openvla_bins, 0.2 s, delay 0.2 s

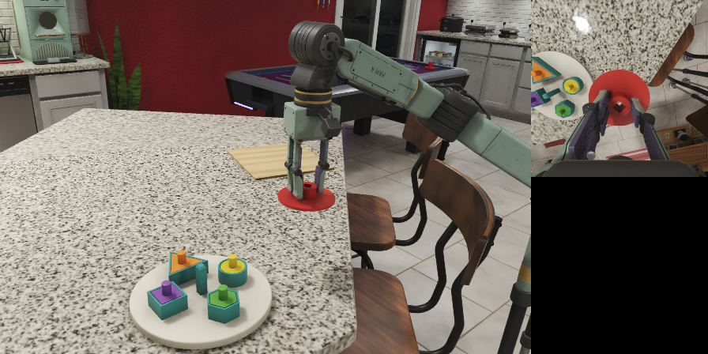R 76 12 835, -2 92 38, 94 -11 33, 34. Base. Camera 514, 2 -92 -38

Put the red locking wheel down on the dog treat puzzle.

128 128 128 128 128 128 55 164 148 120
